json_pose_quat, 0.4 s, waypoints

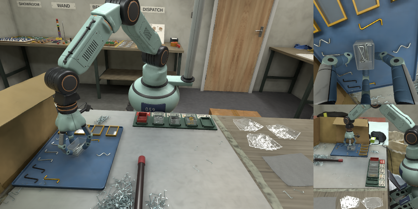R 484 -271 35, 0 0 -100, 75 66 0, 47, tips 0 -36 148, 25 16 148, -25 15 147. Base. Camera 1017 14 488, -89 1 -45, -1 100 4
{"arm": {"position": [0.484, -0.271, 0.035], "rotation": [0.003, -0.410, -0.912, -0.001], "gripper": 0.047, "thumb": [0.000, -0.036, 0.148], "index": [0.025, 0.016, 0.148], "middle": [-0.025, 0.015, 0.147]}, "base": [0.000, 0.000, 0.000]}

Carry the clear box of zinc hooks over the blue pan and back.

{"arm": {"position": [0.484, -0.270, 0.036], "gripper": 0.029, "thumb": [0.000, -0.025, 0.144], "index": [0.009, 0.005, 0.140], "middle": [-0.009, 0.006, 0.140]}}
